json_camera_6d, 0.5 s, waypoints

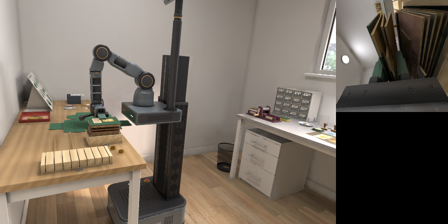R -364 48 1215, 44 37 -82, -14 93 35, 19. Base. Camera 460, 8 -97 -23
{"arm": {"position": [-0.364, 0.048, 1.215], "rotation": [-0.887, 0.038, -0.461, -0.141, 0.927, 0.347], "gripper": 0.019}, "base": [0.000, 0.000, 0.000]}

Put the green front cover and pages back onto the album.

{"arm": {"position": [-0.363, 0.041, 1.214], "rotation": [-0.887, 0.039, -0.460, -0.134, 0.931, 0.339], "gripper": 0.016}, "base": [0.000, 0.000, 0.000]}
